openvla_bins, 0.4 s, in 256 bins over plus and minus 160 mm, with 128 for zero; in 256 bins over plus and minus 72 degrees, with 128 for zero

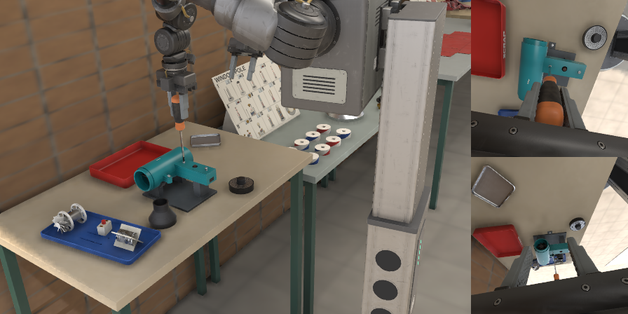R 17 -266 1750, -19 98 -5, 90 16 -42, 54. L -158 -124 1498, 4 89 45, 78 25 -58, 29. Base. Camera 791, -4 -90 -44

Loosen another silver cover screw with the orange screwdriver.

128 128 128 128 128 128 125 128 131 130 126 90 110 0 128 128 128
